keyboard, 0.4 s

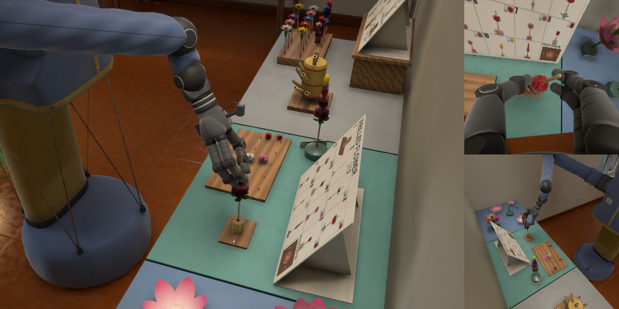R 28 762 899, 46 81 -35, -31 -23 -92, 36, tips 0 -30 176, 15 28 178, -15 28 179. Camera 981, 0 62 79, 100 -1 0

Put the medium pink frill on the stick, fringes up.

> a37 r7 w26 q1 x1
